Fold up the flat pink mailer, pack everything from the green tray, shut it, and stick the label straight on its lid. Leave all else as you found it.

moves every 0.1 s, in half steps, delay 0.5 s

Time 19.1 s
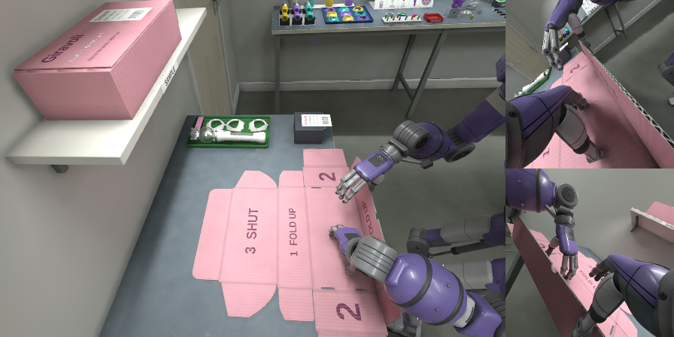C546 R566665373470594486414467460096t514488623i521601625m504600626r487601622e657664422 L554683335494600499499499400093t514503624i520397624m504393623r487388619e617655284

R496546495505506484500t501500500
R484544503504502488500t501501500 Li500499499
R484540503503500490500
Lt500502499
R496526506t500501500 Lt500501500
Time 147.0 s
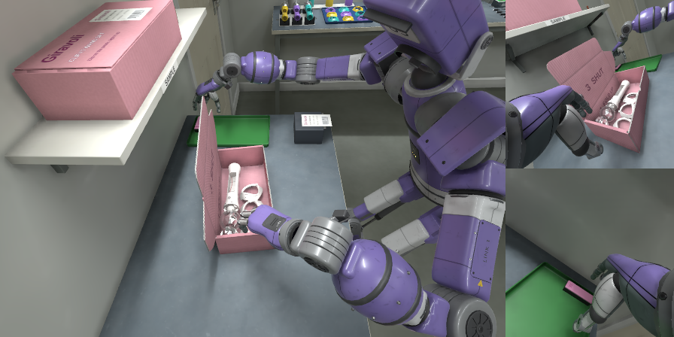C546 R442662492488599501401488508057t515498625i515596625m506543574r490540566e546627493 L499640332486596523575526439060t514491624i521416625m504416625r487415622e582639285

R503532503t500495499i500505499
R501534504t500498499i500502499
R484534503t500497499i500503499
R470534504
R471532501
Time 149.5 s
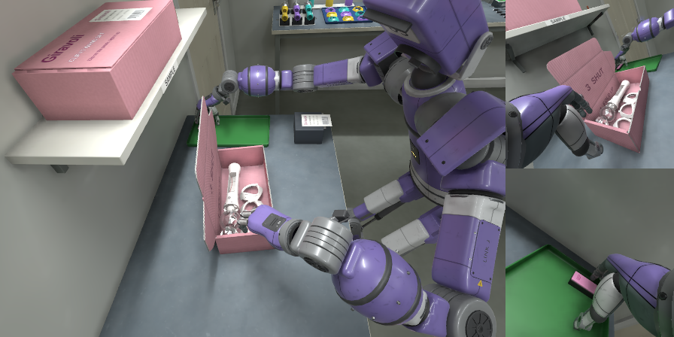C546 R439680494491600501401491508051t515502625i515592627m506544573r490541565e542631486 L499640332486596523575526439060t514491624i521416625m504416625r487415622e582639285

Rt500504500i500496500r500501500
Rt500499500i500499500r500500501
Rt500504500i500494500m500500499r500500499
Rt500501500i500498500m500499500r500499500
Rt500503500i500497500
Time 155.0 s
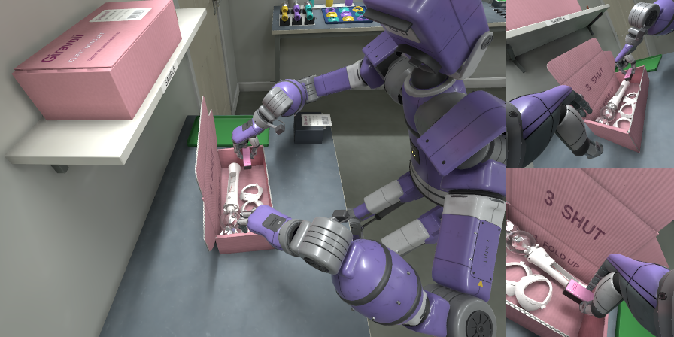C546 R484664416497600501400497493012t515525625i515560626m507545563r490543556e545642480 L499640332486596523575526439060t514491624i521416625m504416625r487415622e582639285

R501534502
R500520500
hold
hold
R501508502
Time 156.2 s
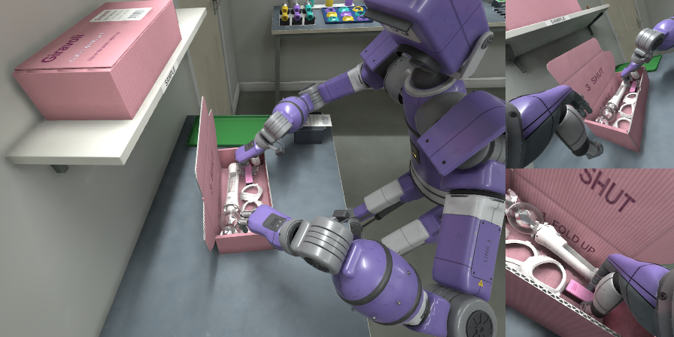C546 R484680415496600500400496493012t515525625i516559626m507545563r490543556e550648480 L499640332486596523575526439060t514491624i521416625m504416625r487415622e582639285

hold
Ri502486495r500501500
Rt501508498i501493498
Rt500499500i500501500r500499500
Rr500499500
Rt500498500i500502500
Rt500498500i500502500
Rt500497500i499503500
Rt500493500i499511500m500500503r500499504
Rt500496500m500499507r500498506
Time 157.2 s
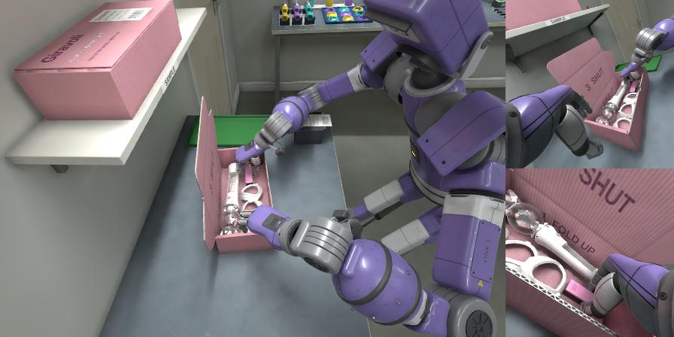C546 R484680415496600500400496493015t515523625i515561626m507545563r490542556e550648480 L499640332486596523575526439060t514491624i521416625m504416625r487415622e582639285

Rt500500499i500507499m500497506r500498508
Rt500504499m500499506
Rt500504500m499501503r500500504
Rm499501504
R500488500r500500502
R500468500t500499500i500501500m500500502
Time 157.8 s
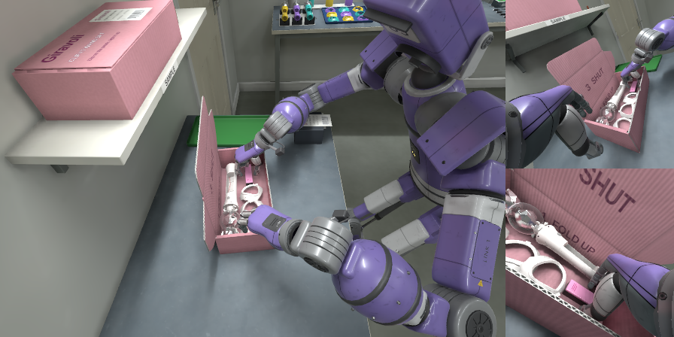C546 R484680415496600500400496493025t515518625i515572626m507544568r490540561e550648480 L499640332486596523575526439060t514491624i521416625m504416625r487415622e582639285

R503442501t500499500m500500502
R504424501m500500501
R504408501t500499500i500501500
R506398500
R504418501t500499500e468464494
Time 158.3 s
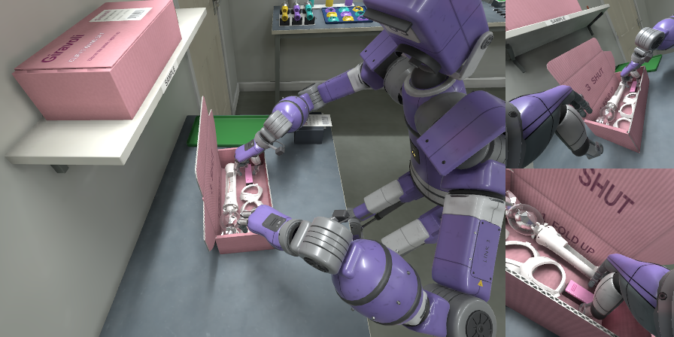C546 R484677415496600500400496493021t515522625i515573625m506544573r490540566e549647480 L499640332486596523575526439060t514491624i521416625m504416625r487415622e582639285

R502462499
R500492500
hold
hold
Re505514490
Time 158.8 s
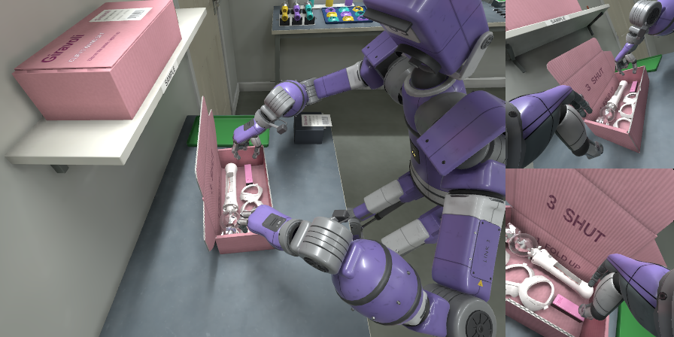C546 R486655415496600500400496493024t515520624i515574625m506544574r490540566e542639479 L499640332486596523575526439060t514491624i521416625m504416625r487415622e582639285

Re510534473
Re514548461
Re517552452
Re516544454
hold
hold
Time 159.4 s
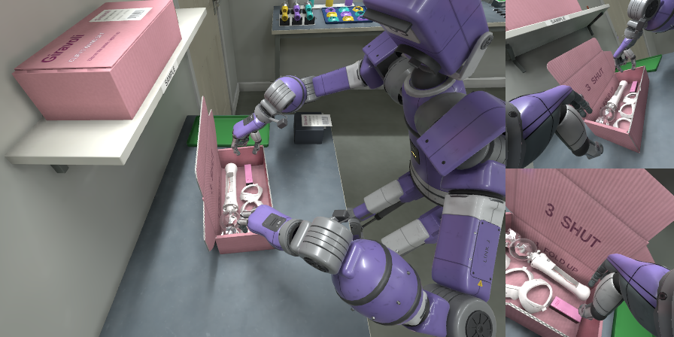C546 R486654415496600500400496493024t515520624i515574625m506544574r490540566e543642477 L499640332486596523575526439060t514491624i521416625m504416625r487415622e582639285

hold
R500496500e502502493 L500498500
R500484500e506498485 L500486500e503480497
R499468498e508484480 L500468500501500502500e506460492
R499450498e507468478 L500448500e506444492
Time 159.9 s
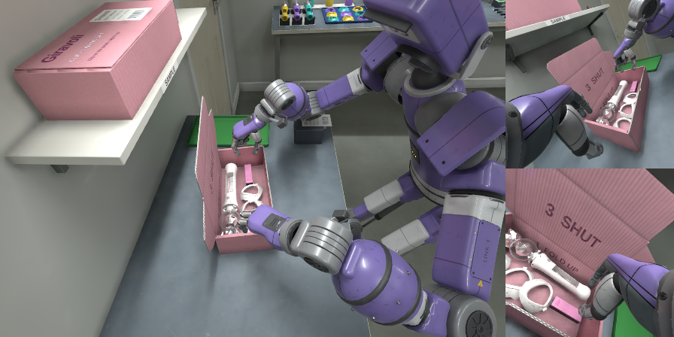C546 R486654415496600500400496493024t515520624i515574625m506544574r490540566e545650469 L499640332486596523575526439060t514491624i521416625m504416625r487415622e582639285

R500442500501500502500e507460478 L500440500e502438495
R500442500e508458480 L500442500e503440497
R500452500e512458485 L500452500e506446498
R500456500e514458485 L500456500e507446502
R500464500e518460485 L500464500e510450503
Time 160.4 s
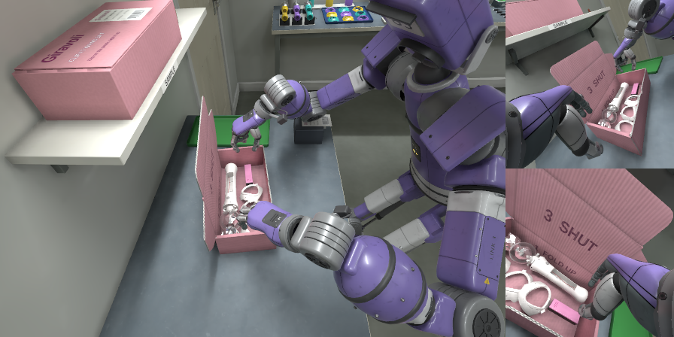C546 R486647415496600500400496493024t515520624i515574625m506544574r490540566e546647465 L499634332485596523574527439060t514491624i521416625m504416625r487415622e582632284

R500476500499500498500e525464487 L500476500e512454504
R502496499e523482488 L500496500499500498500e510474505
Re514500491 Le505494502
hold
R500496500500500500500
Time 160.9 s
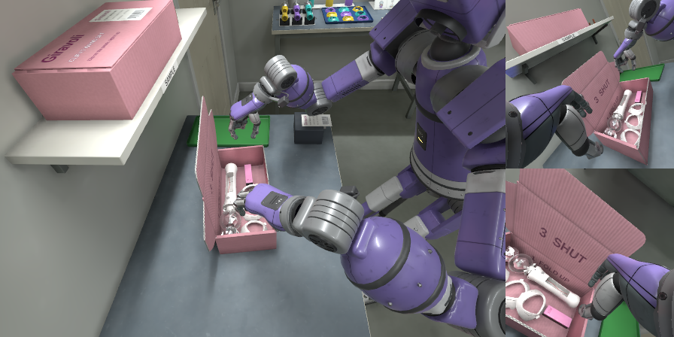C546 R485634415495600500400495493024t515520624i515574625m506544574r490540566e549636460 L499621332485596523574527439060t514491624i521416625m504416625r487415622e583617283

L500496500
R501500502500498500500t500499500 L499496503502498499500t501497500i500502500m500502500r500502500
R506510513498474505500 L496478527506484504500t501494500m500501500
R513524525494446508500i500501500 L495454554508466512500t500497500m500501500
R520532535493430511500 L493442572510458516500r500504500
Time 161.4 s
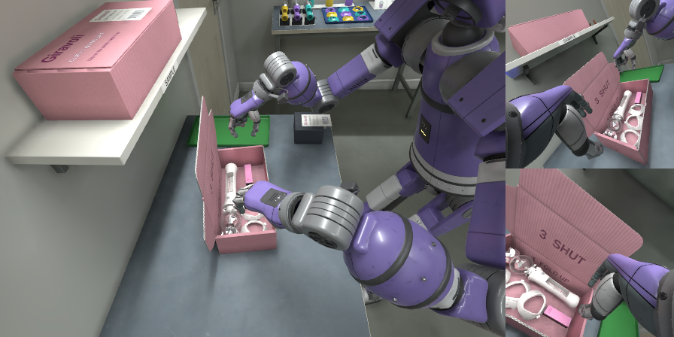C546 R486634415496600500400496493024t515520624i515574625m506544574r490540566e553634459 L499620332486596523575526439060t514491624i521416625m504416625r487415622e585614284

R520532535493428511500t500499500 L492440577511456515500t500495500i500504500m500502500r500506500
R518532534493426511500 L483442580514454516500t500499500i500502500r500502500
R514534535491426510500 L473442583514454516500t500495500i500505500m500505500r500504500
R508534537488426508500 L450454589510458518500i500505500m500505500
R505532539485428507500 L428468592506464517500m500505500
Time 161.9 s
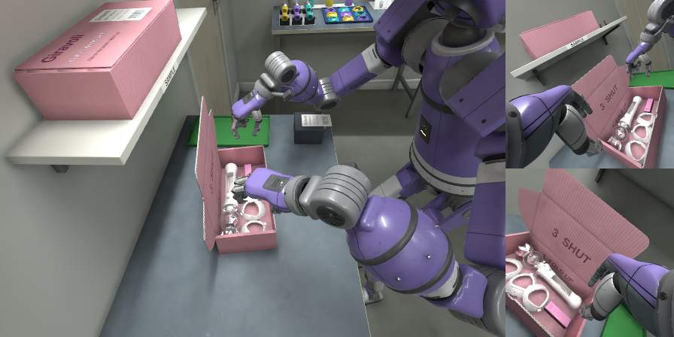C546 R488638419493600496408492463025t515519624i515575625m506544574r490540566e560636469 L498613341475594524583533455054t515487624i521418625m504417625r487418622e583615285

R502530537484428508500e489484510 L408486590503470516500i500501500m500501500
R500530536483428506500e471484495 L398496585500478513500t501492499i500504499m500502499
R499530534483428506500e452476484 L396504580498482511500t500500501i500501500m500501500
R498528532485432505500 L401506576498482511500t500494500i500505500m500503500
R499516522489454504500 L433504552497488510500t499504501i500498501m500501501
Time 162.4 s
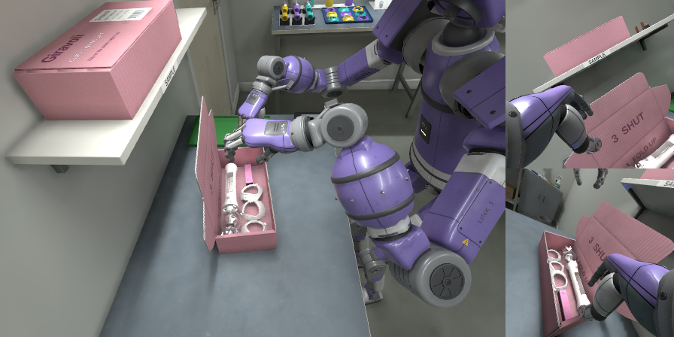C546 R491647428491598482450480416026t515519624i515575625m506544574r490540566e567633484 L487600363454587519587548492044t515482624i521424625m504423625r487424622e563620304

R501508508496480501500 Li500498500
Lt500504500
L501502496
Rt500502500i500498500 L497504499t500498500i500502500m500502500r500503499
R499516496t500507499i500494499r500500499 L496512499502500493500t501492499i500504499m500502499
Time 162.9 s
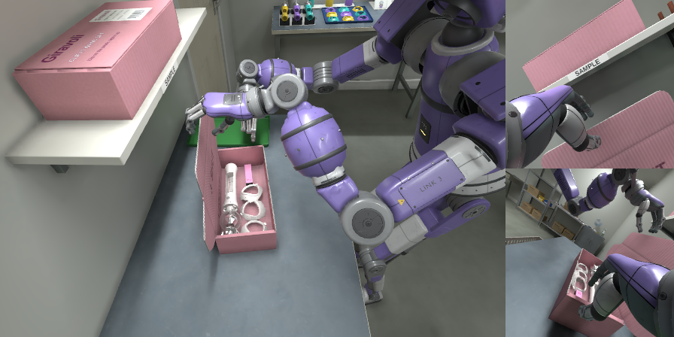C546 R492654435502594465505465406026t515519624i515575625m506544574r490540566e557627481 L463600383443582510582557506036t515478624i521428625m504425625r487424622e547618329

R501532489t500502500i500499500r500501500 L497520497503500484500t500498500i500501500m500502500
R501540485t500504500i500497500r500501500 L497522497502500480500t500498500i500501500r500503500
R501540485t501512498i501489498m500500498r500500498 L497522499501500478500t500490498i500506499m500504499r500505500
R501540485t500502500i500497500m500500501r500499500 L496524499501500478500t500497500i500503500m500504500r500503500
R502540487t501508499i501493499m500500499 L497524499502500480500i500504500m500504500r500503500
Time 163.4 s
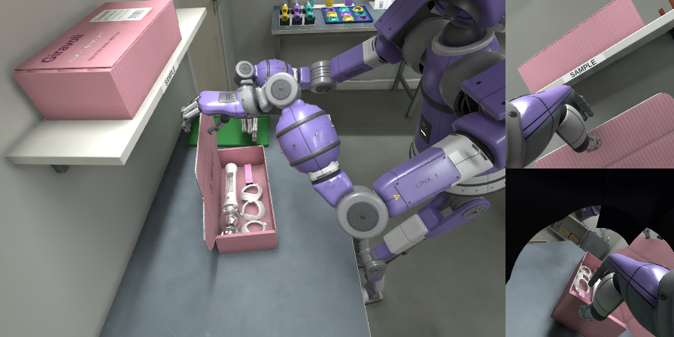C546 R492655435503594466506466406023t515520624i515573625m506544574r490540566e557627480 L462601383444582510583556506038t515479624i521427625m504426625r487426621e547618329

R501526491t500495501i499503501m500500501r500500501 L497516499502500487500t500495499i500503500m500502500
Ri499502501 Lt500502500i500500501m500501500
Rm500500501 Lt500495499i500502499m500502499
Rt499501500i499500500 Lt501487497i500507498m500505499r500505500
Rt500505500i500495500 Lt500499501i500504500m500504500r500504500
